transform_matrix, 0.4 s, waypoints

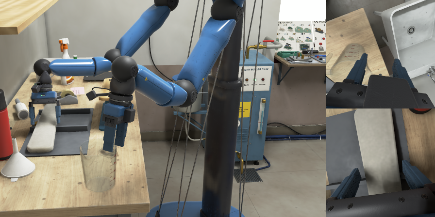R 694 -162 68, 14 35 -93, 91 -42 -2, 94. L 638 420 204, 22 8 -97, 77 59 22, 59. Base. Camera 1045 1375 726, -48 -80 -37, -86 51 1
right matrix: 0.391 0.910 0.140 0.694 0.840 -0.415 0.350 -0.162 0.376 -0.019 -0.926 0.068; gripper: 0.094
left matrix: -0.594 0.774 0.218 0.638 0.801 0.593 0.080 0.420 -0.067 0.222 -0.973 0.204; gripper: 0.059
base: 0.000 0.000 0.000

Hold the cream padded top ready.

right matrix: 0.390 0.909 0.145 0.693 0.843 -0.416 0.342 -0.163 0.371 -0.011 -0.929 0.053
left matrix: -0.591 0.776 0.220 0.637 0.804 0.590 0.079 0.420 -0.068 0.223 -0.972 0.204
